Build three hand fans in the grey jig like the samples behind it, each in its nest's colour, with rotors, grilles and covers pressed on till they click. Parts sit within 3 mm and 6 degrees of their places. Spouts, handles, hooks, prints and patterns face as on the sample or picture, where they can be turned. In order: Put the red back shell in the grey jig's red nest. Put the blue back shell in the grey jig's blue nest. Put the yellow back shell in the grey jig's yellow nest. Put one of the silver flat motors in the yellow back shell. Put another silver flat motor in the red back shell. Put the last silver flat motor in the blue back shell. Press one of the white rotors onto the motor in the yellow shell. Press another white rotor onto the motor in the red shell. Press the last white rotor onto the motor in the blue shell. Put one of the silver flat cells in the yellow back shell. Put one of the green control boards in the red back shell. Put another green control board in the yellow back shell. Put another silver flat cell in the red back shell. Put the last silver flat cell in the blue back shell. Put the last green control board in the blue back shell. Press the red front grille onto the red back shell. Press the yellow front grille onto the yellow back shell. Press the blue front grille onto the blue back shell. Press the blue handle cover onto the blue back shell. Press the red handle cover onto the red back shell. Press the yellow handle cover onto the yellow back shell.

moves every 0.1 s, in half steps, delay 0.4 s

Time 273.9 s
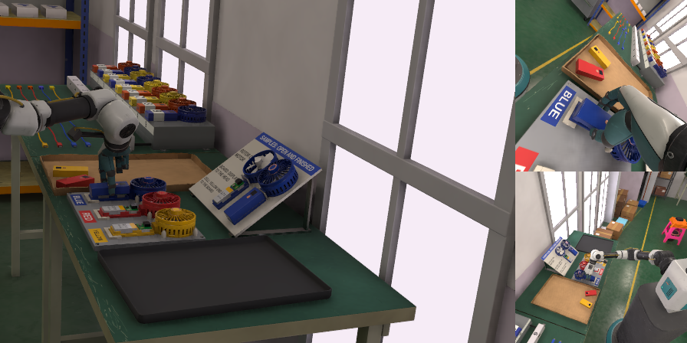C516 R420653700509600504465499594037t516520624i523571626m506571625r490543556l478542551e366595627

R498510501
R498512499
R498512499
hold
hold
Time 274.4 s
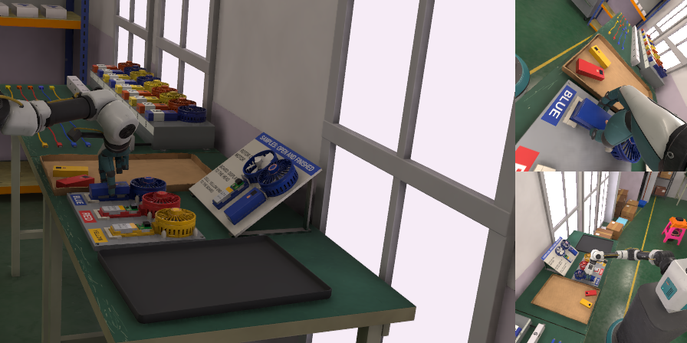C516 R420653700509599505465499594037t516520624i523571626m507571624r490543556l478542551e365595627

R498496499
R498482499
R499468502
R495458509
R485464540
R474478574498500501500t504532490m499485495
